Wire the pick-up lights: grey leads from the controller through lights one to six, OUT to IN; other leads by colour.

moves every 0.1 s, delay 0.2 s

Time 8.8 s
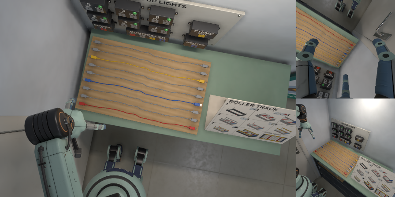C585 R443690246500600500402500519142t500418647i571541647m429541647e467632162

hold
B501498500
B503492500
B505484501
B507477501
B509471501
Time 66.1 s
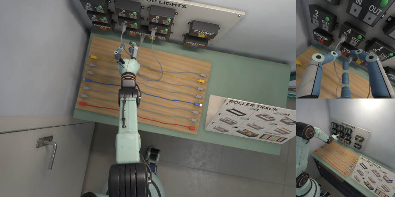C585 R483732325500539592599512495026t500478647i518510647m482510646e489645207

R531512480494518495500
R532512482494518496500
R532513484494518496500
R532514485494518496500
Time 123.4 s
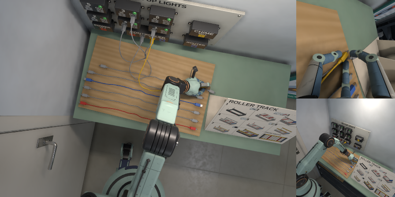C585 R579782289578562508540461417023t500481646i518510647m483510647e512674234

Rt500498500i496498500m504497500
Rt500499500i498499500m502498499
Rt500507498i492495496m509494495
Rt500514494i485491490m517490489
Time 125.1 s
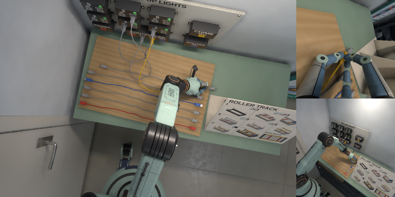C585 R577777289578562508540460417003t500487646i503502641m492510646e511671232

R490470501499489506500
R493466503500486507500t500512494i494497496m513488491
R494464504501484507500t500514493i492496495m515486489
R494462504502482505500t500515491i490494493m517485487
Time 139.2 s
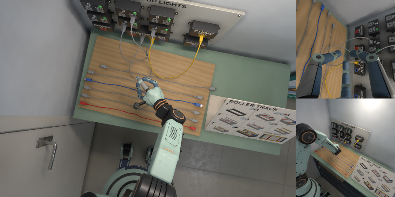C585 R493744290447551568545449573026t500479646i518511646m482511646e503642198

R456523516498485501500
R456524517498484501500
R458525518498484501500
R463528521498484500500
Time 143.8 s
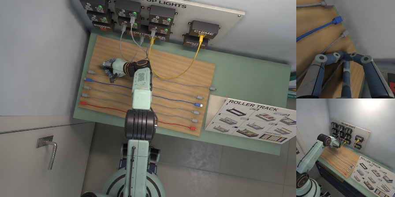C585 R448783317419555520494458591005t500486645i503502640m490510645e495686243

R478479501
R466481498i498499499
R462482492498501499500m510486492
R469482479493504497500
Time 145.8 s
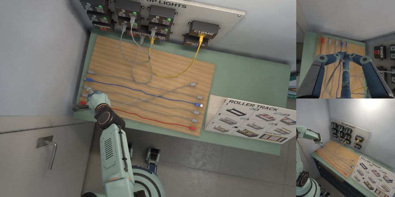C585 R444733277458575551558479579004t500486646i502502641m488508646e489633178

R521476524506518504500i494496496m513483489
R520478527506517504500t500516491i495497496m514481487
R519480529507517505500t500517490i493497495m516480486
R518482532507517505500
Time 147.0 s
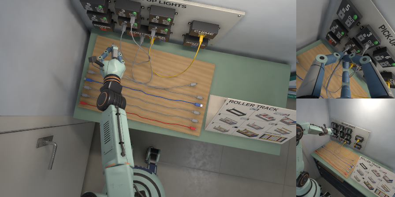C585 R470709319497547588599487510003t500486646i501501640m487507646e487637189

R509502537503503502500
R506503529
R504503520i496498497m516480486
R502502509
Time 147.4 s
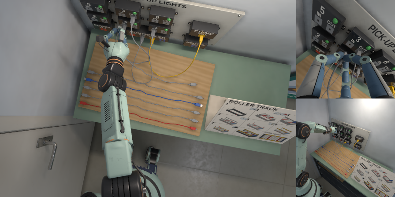C585 R475709337505540592600494497003t500486646i501501640m487507646e485643203

hold
R499499500501500500500
hold
hold
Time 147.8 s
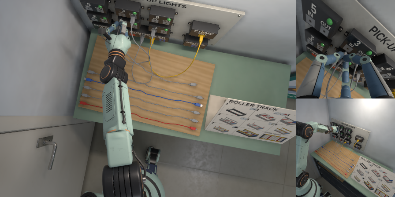C585 R476710342505540592600494497003t500486646i501501640m487507646e485645208

hold
R501500501499499500500i497499498
R502499502499497500500
R502499503498496500500
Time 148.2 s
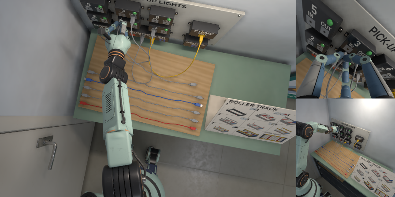C585 R476710343505539592600494497004t500486646i501501640m487507646e485645208

R502499504498496500500
R502500504499497501500
R501500504499498501500
R501499504
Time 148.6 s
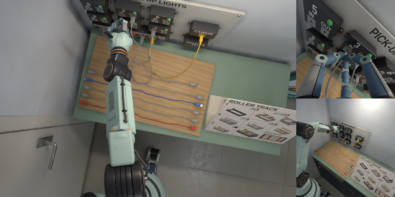C585 R477709344500541591600494503004t500486646i501501640m487507646e486646208

R501500503
R500500503
R500500503
hold
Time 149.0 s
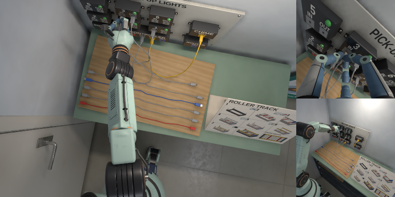C585 R477709345499542591600495504004t500486646i501501640m487507646e487646209

Rt499517491i498499499
hold
hold
R501500503501499499500
R501500505
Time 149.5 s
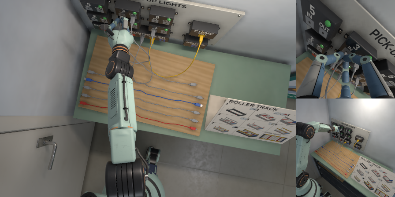C585 R477709346499542591600495504004t500486646i501501640m487507646e487647210

R501501505
R501501505
R501501506
R501502507
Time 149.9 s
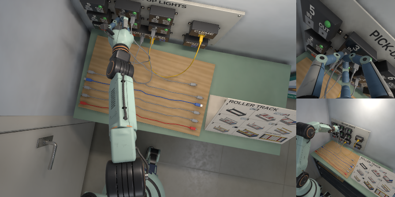C585 R477709347498542591600494505004t500486646i501501640m487507646e487647211

R501502508
R501502507
Rt499517491i499499500
R501502505i492496495m521488487
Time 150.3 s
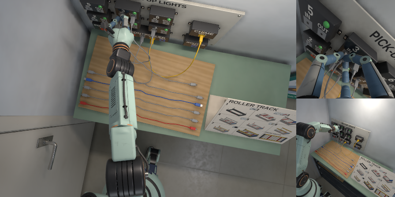C585 R477709348498542591600494505004t500486646i501501640m487507646e487648211

hold
hold
hold
R500501501
R500500498
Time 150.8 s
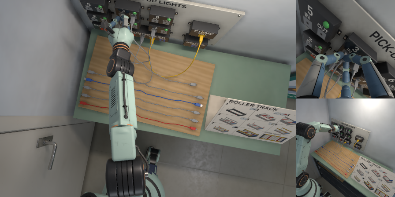C585 R477709348498542591600494505003t500486646i501501640m488508646e487648212

hold
hold
R500500499t500511494i497498498m514490491
Rt500513494i495497497m516488490
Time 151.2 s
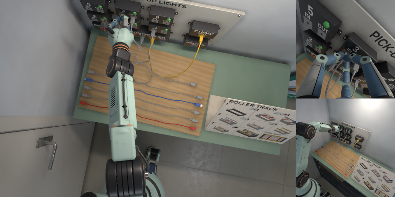C585 R477709348498541591600494505003t500487646i501501640m489509646e487647211

Rt500511495i497498498m514489491
R501500500t500504498i505502502m506494496
R501499498t500496500i513507505m497499500
R501497495t500493500i516509506m493501500
R501495489t500493500m493501500
R500492482m494502500
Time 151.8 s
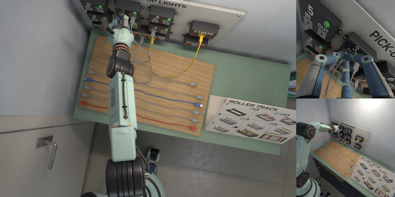C585 R477709347498541591600494505011t500484646i508505643m487509646e487647211

R499491476m498501501
R499491471t500500501
R501495471500503502500t500501500m501500500
R505502475500508505500
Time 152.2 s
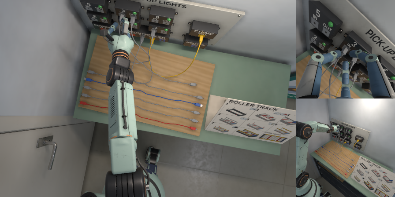C585 R477705339498541591600494505026t500478646i517510646m481511647e487643204

R509509478499512508500
R512511478499515509500
R513512476500517509500
R513512475500517509500
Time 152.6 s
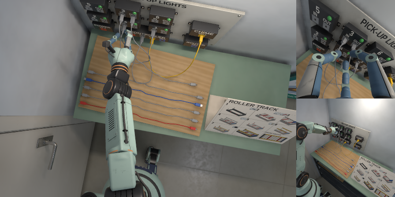C585 R480707327507542591600503491025t500479646i518510646m482511646e487639195

R513512475500517509500
R512512476501517509500
R513512476502517509500
R513512477502516509500
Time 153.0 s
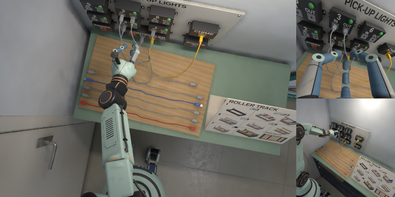C585 R486712316524543587593517467025t500479646i518510647m482511646e487637191

R514512478502516509500
R514513480502517509500
R515513481503517509500
R515514482503517509500
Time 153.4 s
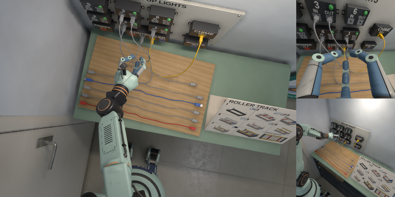C585 R493717306538544581579530446025t500479646i518510647m482511646e487636188

R516514483504517508500
R517514484504517508500
R517514485504517508500
R518516486505517508500
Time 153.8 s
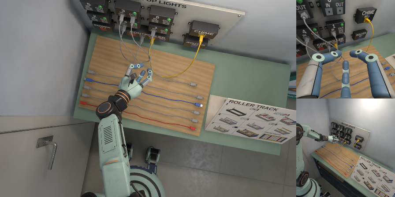C585 R500723298552546572558543431025t500479646i518510647m482511646e486636189

R518516488505517508500
R519516490505517507500
R520516490506517507500
R520517491506517507500
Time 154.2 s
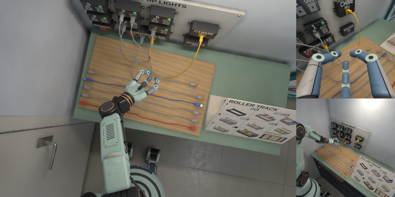C585 R507729292562547563537553424025t500479646i518510647m482511646e486638193

R521517493506517506500
R521518494507516506500
R522518495507516506500
R522518496507517506500
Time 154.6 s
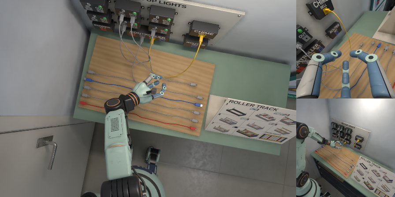C585 R518737288572549549508564424025t500479646i518510647m482511646e485641199

R523519497508517505500
R523519498508516504500
R523519498508516504500
R523519498508517505500
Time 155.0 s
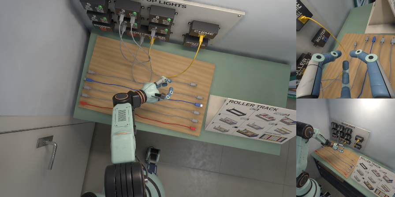C585 R528745286579550536484573433025t500479646i518510647m482511646e486645207

R523519498508517504500
R524519498509517503500
R523519499509516503500
R521519501509516503500
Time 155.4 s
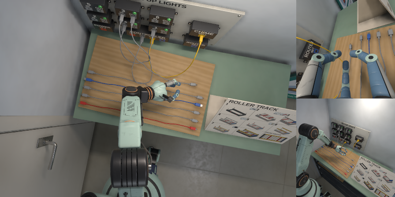C585 R538754284583552522464578449025t500479646i518510647m482511646e489651216

R520520503509516503500
R518520507509516502500
R517521509509517501500
R515521512509516501500
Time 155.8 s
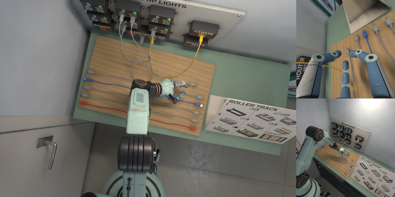C585 R547761284584553510452582468025t500479646i518510647m482511646e493659225

R513521513509515501500
R511519513508514501500
R508515512507511500500
R506512510505508500500
